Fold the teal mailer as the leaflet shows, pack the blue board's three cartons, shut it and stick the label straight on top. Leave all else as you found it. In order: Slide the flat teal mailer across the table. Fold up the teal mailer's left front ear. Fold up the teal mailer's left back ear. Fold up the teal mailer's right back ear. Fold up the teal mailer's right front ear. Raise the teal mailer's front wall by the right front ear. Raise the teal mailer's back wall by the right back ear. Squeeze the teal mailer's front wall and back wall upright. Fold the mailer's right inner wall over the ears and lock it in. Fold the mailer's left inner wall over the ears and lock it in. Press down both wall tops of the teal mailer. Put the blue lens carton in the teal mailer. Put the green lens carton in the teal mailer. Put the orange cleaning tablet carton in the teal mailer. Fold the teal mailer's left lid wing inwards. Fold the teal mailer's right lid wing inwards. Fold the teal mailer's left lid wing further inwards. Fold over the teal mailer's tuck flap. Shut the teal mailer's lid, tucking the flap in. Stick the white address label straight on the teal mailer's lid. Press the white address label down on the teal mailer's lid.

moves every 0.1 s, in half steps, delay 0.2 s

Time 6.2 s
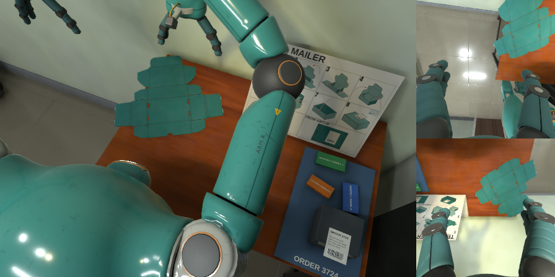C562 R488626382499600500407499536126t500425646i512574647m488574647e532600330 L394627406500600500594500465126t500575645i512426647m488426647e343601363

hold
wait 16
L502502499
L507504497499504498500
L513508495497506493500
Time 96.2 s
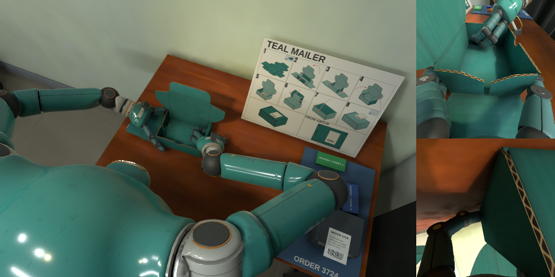C562 R498720369492563577404475511008t500487629i512513628m488510630e566657294 L465716372585542469466499406126t500580643i512422645m488426647e352663363

R503530497511496498500 Li500504502
Re497522485 Lt500494503i500504502
Lt500494503
hold
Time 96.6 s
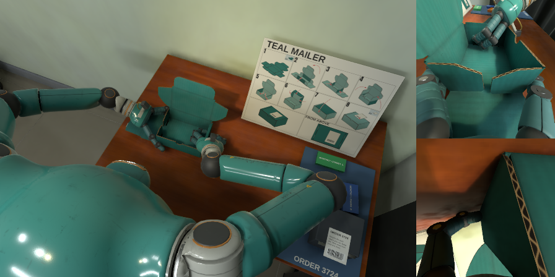C562 R498720369493562578404475511008t500486629i512513628m488510630e566657294 L465716372585542469466499406126t500579643i512423645m488425646e352663363

R501502502500500500500 L501502502500500500500t500493503i500505502
hold
Lt500493503
Lt500494503i500505502
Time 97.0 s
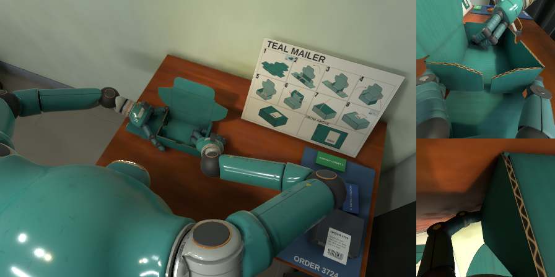C562 R498720369494565576404476513008t500487629i512513628m488510630e566656296 L464717372585543469466499406126t500578644i512423645m488424646e352663363

hold
hold
hold
hold
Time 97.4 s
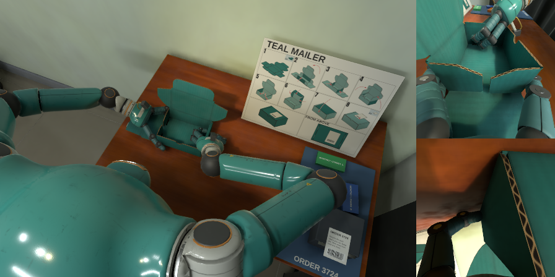C562 R498720369494563578404476512008t500487629i512513628m488510631e566656295 L464716372585542469466499406126t500577645i512424645m488424646e352663363

R501518496506496499500 L504504501
R502530492508492500500 L503506503500500500500i500505503
R502534492508494500500 L503506503
R504536493509496498500
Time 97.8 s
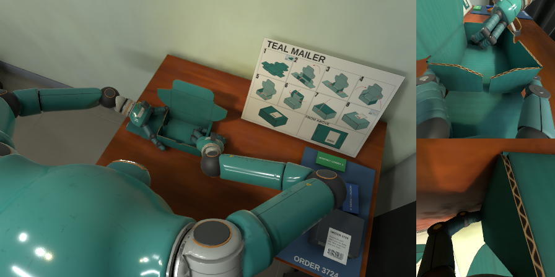C562 R498720369493561579404475510008t500486629i512513628m488510630e566657294 L465716372585542469466499406126t500577645i512424645m488424646e353663363

R504536491
R504536491509494498500
Lt500494503
Li500507503
